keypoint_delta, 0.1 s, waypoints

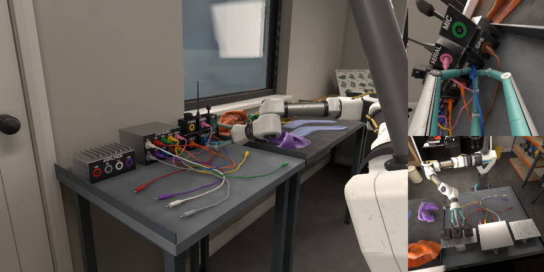R 14 333 1132, -76 35 55, 28 94 -21, 7, tips 0 -19 199, 4 3 199, -5 3 199. Base. Camera 357, 0 26 97, 100 0 0

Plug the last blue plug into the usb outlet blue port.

R498504502502506498498494501t500505499i493495497m507496497 B500500500
